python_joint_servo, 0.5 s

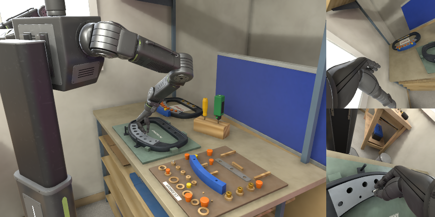R joints 67 29 -112 84 97 -42 -65, 416 -78 68, 8 -19 -98, -37 91 -21, 2, tips 12 30 105, 20 44 106, 5 46 105, -8 34 54, -17 33 49. L joints -67 78 94 128 86 -81 27, 383 402 488, 0 0 -100, -100 0 0, 81, tips 13 10 103, 18 -89 104, 3 -90 105, -11 -90 102, -24 -88 86. Torso joints 891. Base. Camera -530 -805 609, 79 52 -33, 54 -84 -2
right.servo_j([1.169, 0.504, -1.953, 1.474, 1.691, -0.733, -1.128])
right.gripper.move(0.002)
right.move_thumb(0.012, 0.030, 0.105)
right.move_index(0.020, 0.044, 0.106)
right.move_middle(0.005, 0.046, 0.105)
right.move_ring(-0.008, 0.034, 0.054)
right.move_little(-0.017, 0.033, 0.049)
left.servo_j([-1.161, 1.369, 1.646, 2.233, 1.509, -1.411, 0.469])
left.gripper.move(0.081)
left.move_thumb(0.013, 0.010, 0.103)
left.move_index(0.018, -0.089, 0.104)
left.move_middle(0.003, -0.090, 0.105)
left.move_ring(-0.011, -0.090, 0.102)
left.move_little(-0.024, -0.088, 0.086)
torso.move(0.891)
base.move(0.000, 0.000, 0.000)

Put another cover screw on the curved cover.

right.servo_j([1.088, 0.534, -1.864, 1.404, 1.833, -0.753, -1.338])
right.gripper.move(0.000)
right.move_thumb(0.013, 0.034, 0.104)
right.move_index(0.020, 0.044, 0.105)
right.move_middle(0.005, 0.045, 0.104)
right.move_ring(-0.008, 0.034, 0.053)
left.servo_j([-1.161, 1.370, 1.646, 2.234, 1.509, -1.412, 0.470])
